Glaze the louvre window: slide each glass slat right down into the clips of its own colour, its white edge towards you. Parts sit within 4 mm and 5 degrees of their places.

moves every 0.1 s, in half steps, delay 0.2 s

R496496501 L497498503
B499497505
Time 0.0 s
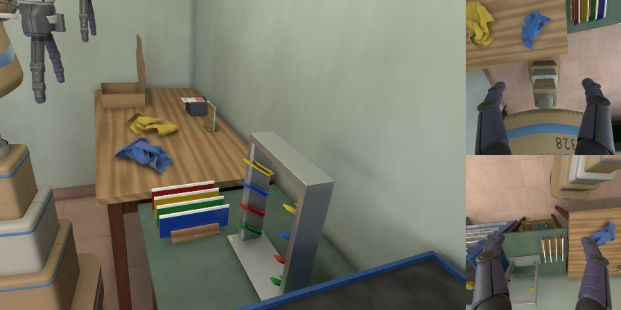C526 R412542407500600500477500597126t500426646i500574647e372462369 L398527492500600500523500403126t500575646i500426647e347459525

R497498503 B497489517
L496498499 B494478533
B492468547
B490461558
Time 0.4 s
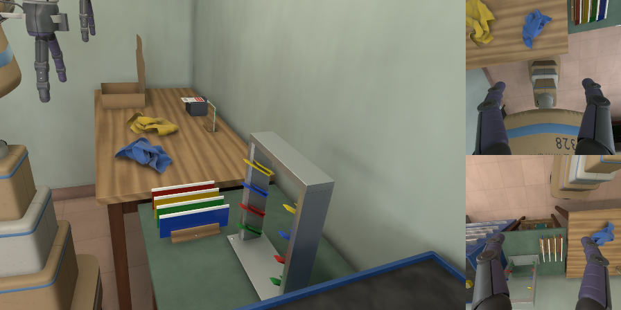C526 R415542408500600500472500596126t500426646i500574647e377462367 L397527493500600500528500404126t500575646i500426647e344459521

B489456566
B489454569
B490454569
B491459561
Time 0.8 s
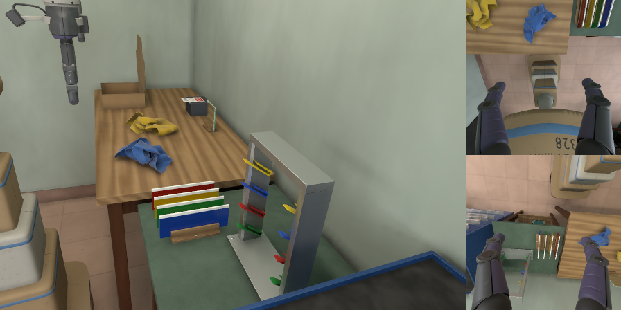C526 R425542408500600500457500590126t500426646i500574647e391462363 L393527488500600500543500410126t500575646i500426647e337459511

B491465552
B493474539
B496485522
hold
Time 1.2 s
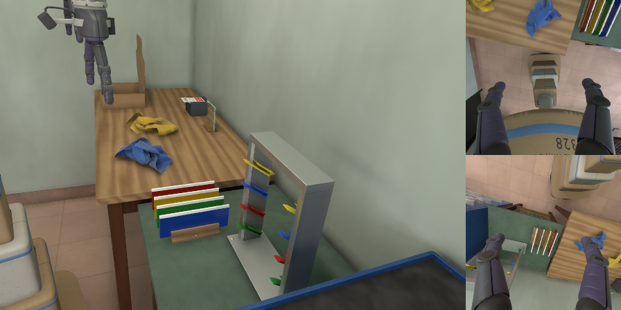C526 R435543411499600500442500581126t500426646i500574647e410462362 L390527485500600500558500419126t500575646i500426647e330459497

hold
hold
hold
hold
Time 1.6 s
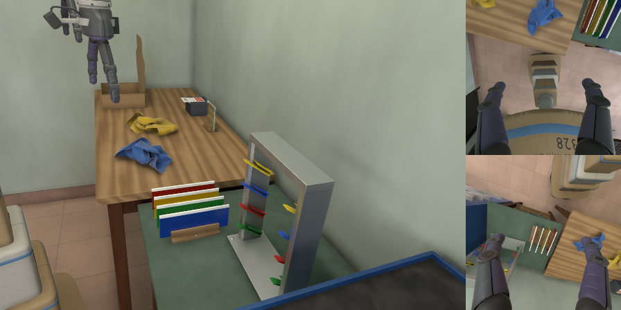C526 R436542412500600500440500580126t500426646i500574647e414462362 L389527485500600500560500420126t500575646i500426647e329458494

R498500499 L497500497
R496510501e494504508 L494512502e498512501
R495526504e486516510 L495528504e496526499
R494540502e488530508 L495542504e496538499
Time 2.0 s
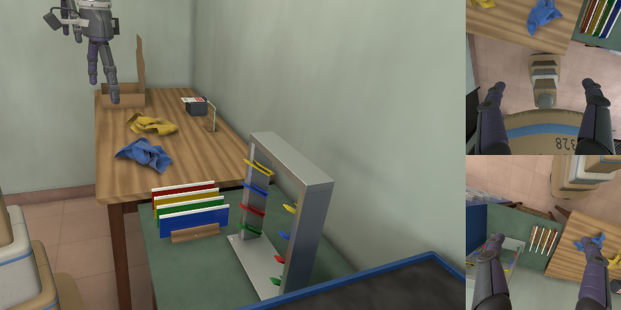C526 R436544412500600500440500580126t500426646i500574647e414462362 L389528484500600500560500420126t500575646i500426647e329459494

R496550501e493536506 L496550501e499542502
R498548499e497538505 L496548499e501542502
R498544499e497538505 L496546499e501542502
R496536501e495536505 L496538501e499540498
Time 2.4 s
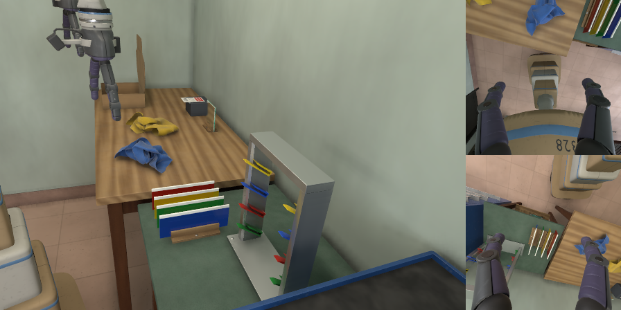C526 R436553412500600500440500580126t500426646i500574647e412467363 L389538485500600500560501420126t500575646i500426647e328465494

R496534501e495536505 L496534501e499540498
R496538501e497538505 L496538501e499542498
R496538499e495538505 L496540501e499542498
R496528499e491534505 L496530501e496540495
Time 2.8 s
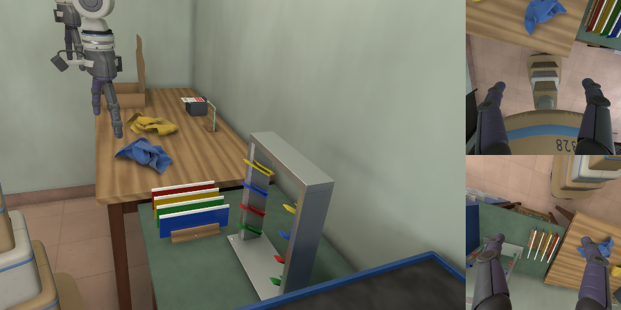C526 R436563412500600500440500580126t500426646i500574647e410477363 L389548485500600500560500420126t500575646i500426647e327476495

R496512501e491520505 L496512499e496524493
Re495506505
hold
hold
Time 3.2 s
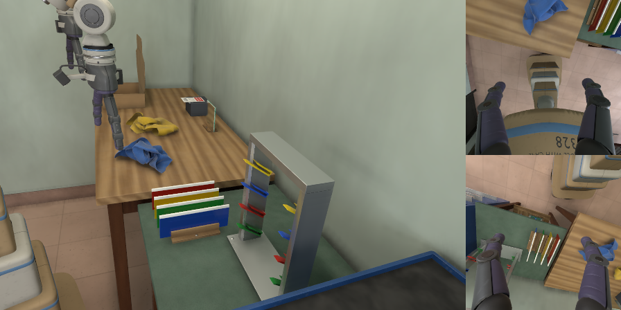C526 R436567412500600500440500580126t500426646i500574647e408482363 L389552484500600500560500420126t500575646i500426647e326481493

hold
R499498498
R504494493501504498500
R512490484505510495500
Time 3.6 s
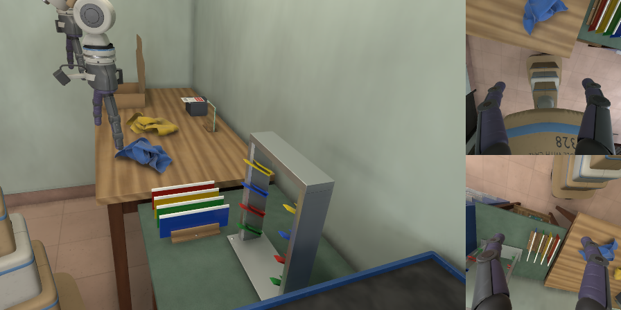C526 R436567412500600500440500580126t500426646i500574647e408482364 L389552485500600500560500420126t500575646i500426647e326481494

R521486471509514493500 L496498501
R529482461512518492500e485508454
R534482451514524490500e481510445
R537484444516528489500e480520435
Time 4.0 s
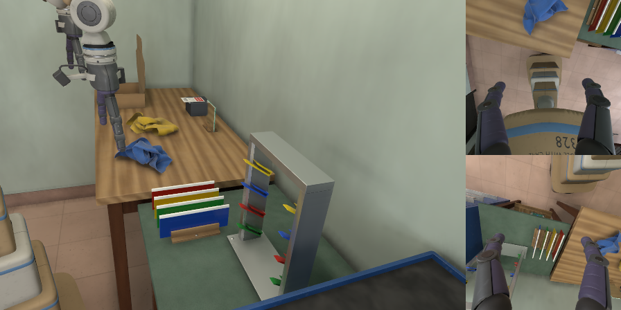C526 R442565406504600506448497585126t500426646i500574647e406483356 L389552485500600500560500420126t500575646i500426647e326481494

R536490436520530490500e479532425
R533500433523532492500e480542420
R530510434523532494500e482554420
R525522439526530497500e487568423
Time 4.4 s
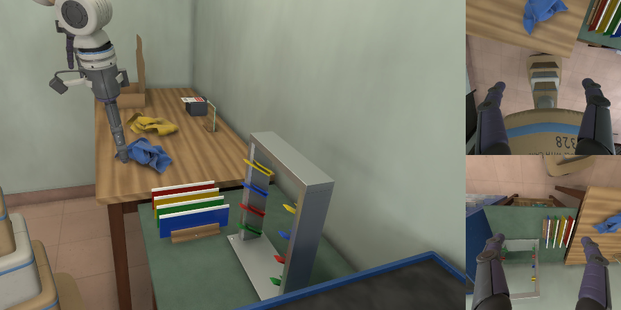C526 R450563394513597519467486593126t500426646i500574647e402490339 L389552485500600500560500420126t500575646i500426647e326481494

R518536453527528499500
R512550470525524501500
R508558492524518506500e512596453
R506564515522510506500e526604468
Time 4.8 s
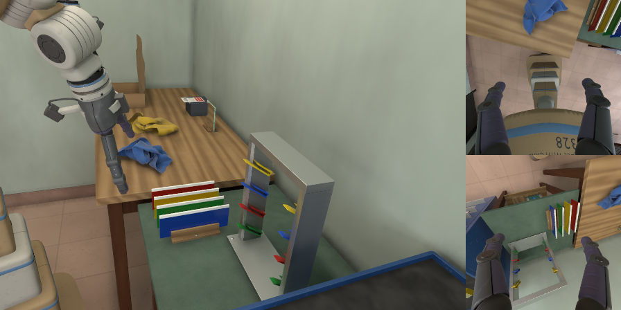C526 R455570384518592534485469594126t500426646i500574647e400502327 L389552484500600500560500420126t500575646i500426647e326480494

R502566537521504507500e536600486
R497562557516498506500e544594500
R493554572512492505500e552582517
R490542584507486502500e558566532
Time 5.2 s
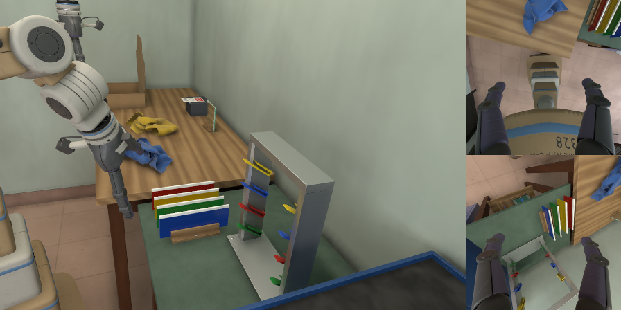C526 R457584389515586548493453588126t500426646i500574647e404522319 L389552485500600500560500420126t500575646i500426647e326481494

R489532588504482499500e559554542
R489524588501480496500e559538550 Le505502496
R491514579495480491500e556520551
R492504575492478488500e555508557
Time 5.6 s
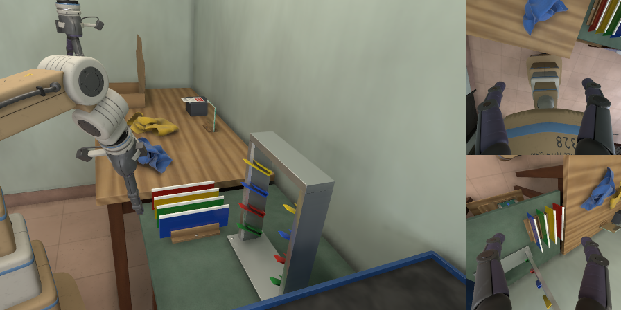C526 R455594409508584554482448584126t500426646i500574647e418539328 L389552485500600500560500420126t500575646i500426647e326481494

R493500566490478486500e544496556
R496496553490482486500e539486550
R497492542489486484500e531482543
R499490534492488486500e521482538
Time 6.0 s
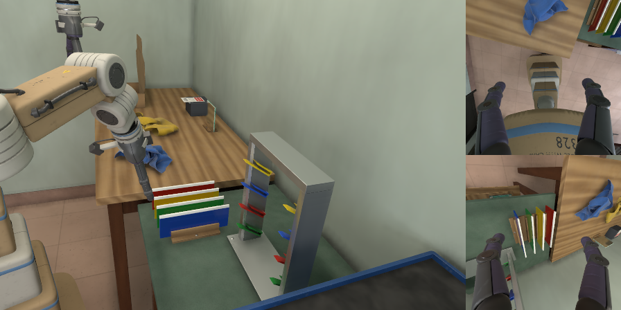C526 R454595423508587549465456583126t500426646i500574647e428539340 L389552485500600500560500420126t500575646i500426647e326480494

R501490525492490488500e517482531
R500490516493492489500
R498492509
R499494504499498496500
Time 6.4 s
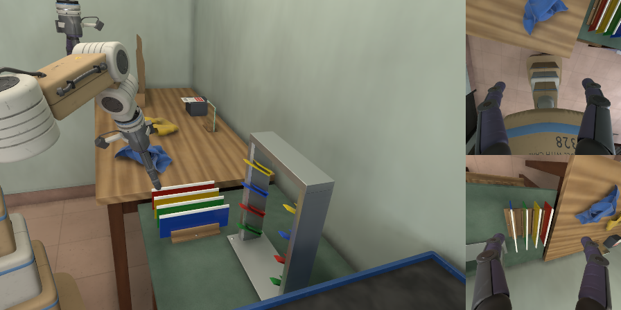C526 R454594429513589545454465582126t500426646i500574647e432535347 L389552485500600500560500420126t500575646i500426647e326481494

hold
R496496501500500500500
hold
hold
hold
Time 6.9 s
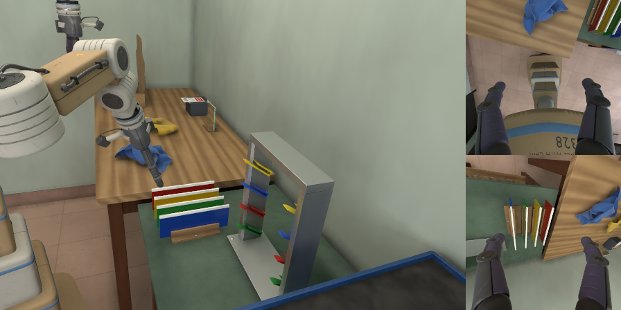C526 R455593429513589544453466582126t500426646i500574647e432535347 L389552485500600500560500420126t500575646i500426647e326481494

hold
R494494500
hold
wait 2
R505510505494502500500t500509500i500491500
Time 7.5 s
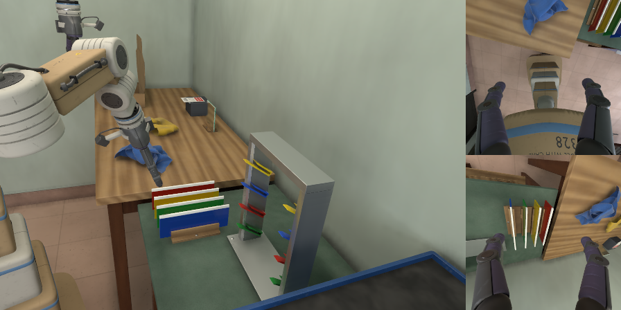C526 R454593429513589544453466582126t500426646i500574647e432535347 L389552485500600500560500420126t500575646i500426647e326481494

R517526510487504499500t500512500i500488500
R532544518481506497500t500511500i500489500e525494562
R544560523474508497500t500508499i500490499e529488583
R549566526470508498500t500506500i500489500e528486600
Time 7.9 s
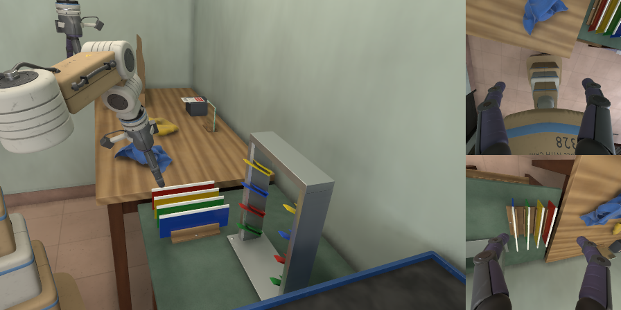C526 R458599431515592536455474585109t500437646i500562647e436534355 L389552485500600500560500420126t500575646i500426647e326481494

R551566526470510496500t500506500i500489500e522498612
R541554520474508495500t500506500i500488500e514508596
R531546514480506495500t500507500i500489500e506508581
R521530509486504495500t500507500i500489500e500510562
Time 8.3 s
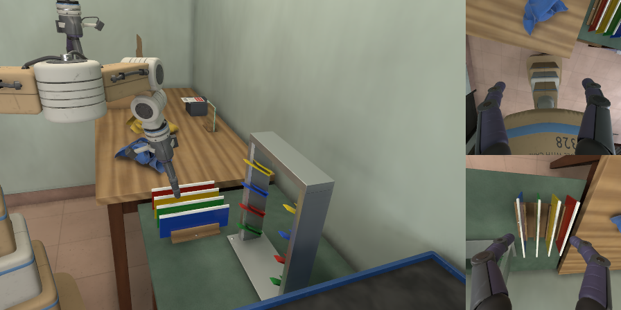C526 R468612435517597518460491591091t500443646i500552647e439533371 L389552485500600500560500420126t500575646i500426647e326481494

R512516507491504496500t500508500i500488500
R504506505t500508500i500488500
Rt500508500i500488500
Rt500508500i500494500
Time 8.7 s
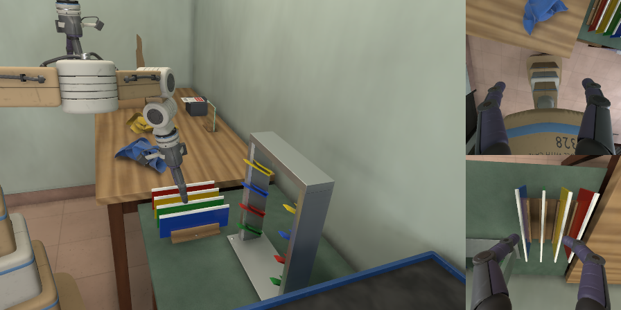C526 R473618437520598508463500593066t500454646i500536647e440535385 L389552485500600500560500420126t500575646i500426647e326480494

Rt500509500i500495500
Rt500512500i500496500
Rt500512500
Rt500507499i500487497
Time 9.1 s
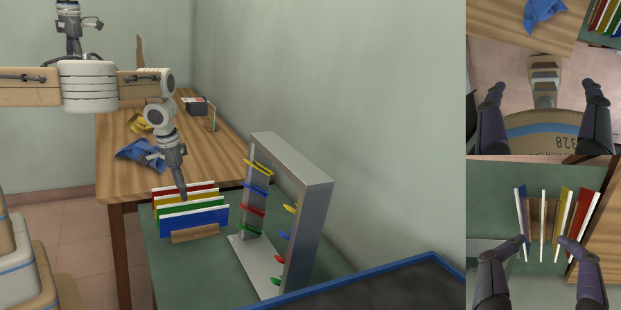C526 R473618437520598508463500593047t500465646i500529647e440535385 L389552485500600500560500420126t500575646i500426647e326480494

R498496499t500504500i500499500
R498498499t500506500i500495500
R504508501t500511500i500497501
R514520505t500510500
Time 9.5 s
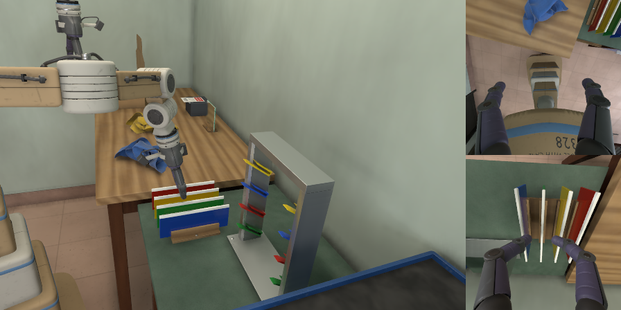C526 R473618437520598508463500593033t500473646i500523646e440535385 L389552485500600500560500420126t500575646i500426647e326480494

R521532507t500505500i500495500
R522536506500500500500i500498500
R518536505t500507497i500489496
R512530505500500500500t500505500i500495500
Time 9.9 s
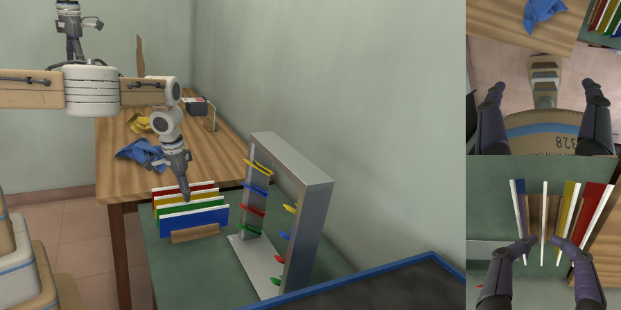C526 R477624438519598508463500593019t500483646i500518647e440537387 L389552485500600500560500420126t500575646i500426647e326480494

R507522504
R505516505t500502502i500499502
R502506501t500504501i500497501
Rt500505500i500495500
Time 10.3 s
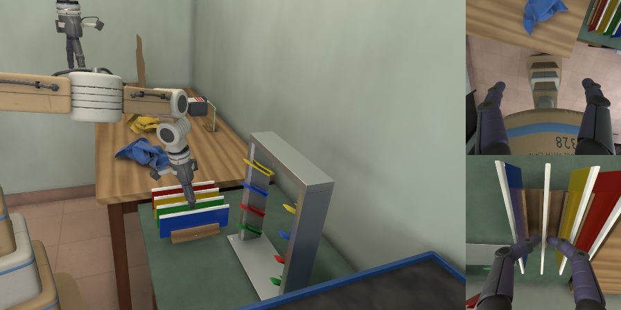C526 R480631439519598507463500593008t500488646i500513646e439542392 L389552485500600500560500420126t500575646i500426647e326480494

Rt500506500i500495500
Rt500502499i500498499
Rt500512494i500482491
Rt500522486i500467479
Rt500529481i500459470
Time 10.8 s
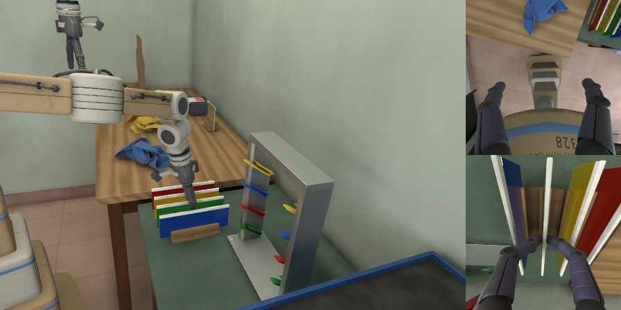C526 R480632439519598508463500593002t500492647i500510647e439543393 L389552485500600500560500420126t500575646i500426647e326480494

hold
Rt500527482
hold
R496494499
hold
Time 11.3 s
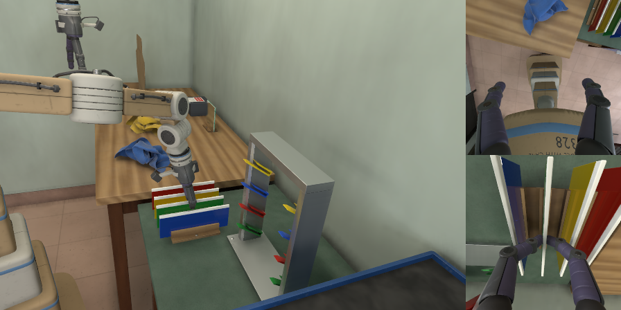C526 R480632439519598508463500593000t500494645i500509646e439543393 L389552485500600500560500420126t500575646i500426647e326480494

hold
R496474499
R496452499
R496424499
R498404499
R500396494499494496500e495428495
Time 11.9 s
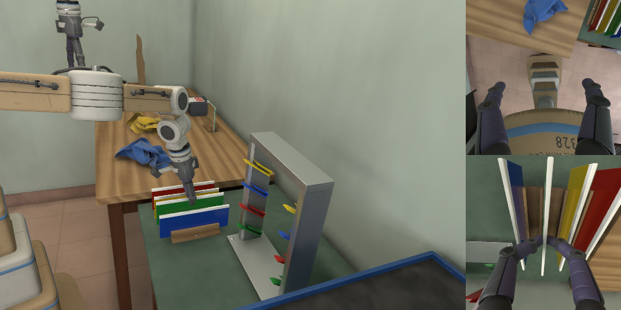C526 R480626439519598508463500593000t500494645i500509646e439538391 L389552485500600500560500420126t500575646i500426647e326480494

R502402485495486491500e491420490
R505434472492478486500e493448475
R508466462491472482500e498478463
R512490459490468480500e500494454
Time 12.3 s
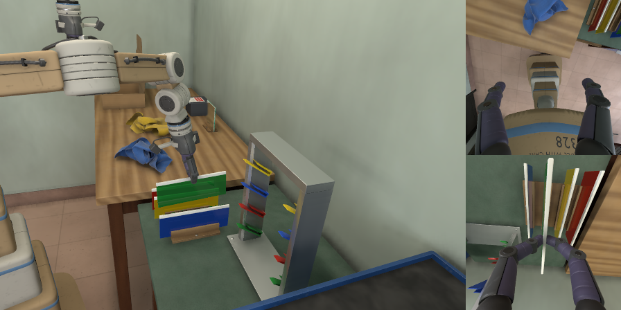C526 R481606437523597508456504590000t500494645i500509646e438524386 L389552485500600500560500420126t500575646i500426647e326481494

R512498459490468480500e500502456
R510500460490468480500e499508452
R510500460490468480500
R510500460490468478500
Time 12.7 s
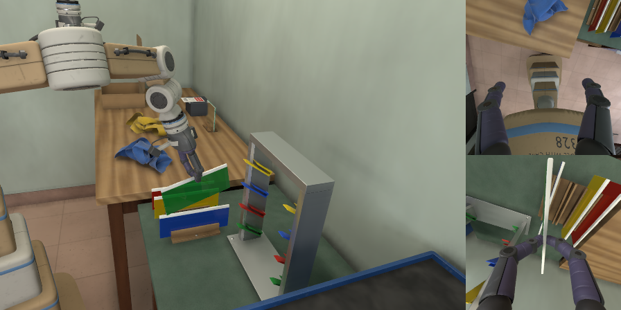C526 R485604429535593508439517577000t500494645i500509646e438524375 L389552485500600500560500420126t500575646i500426647e326481494

R512502459490468478500
R512502459492468479500
R512502459492468479500
R512502459490468480500t500526483
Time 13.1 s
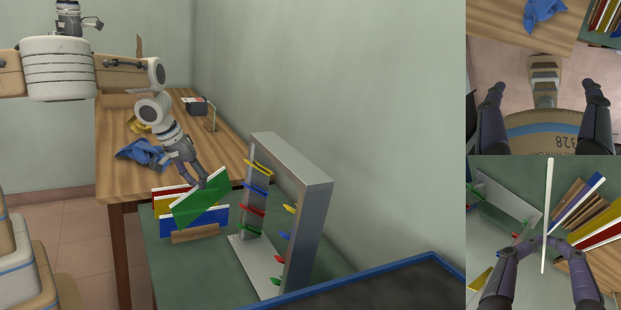C526 R488605420547587512426532559000t500494645i500509646e437526363 L389552485500600500560500420126t500575646i500426647e326481494

R514504459490468478500
R514506461492468477500
R514506461492470479500
R516506458490468480500
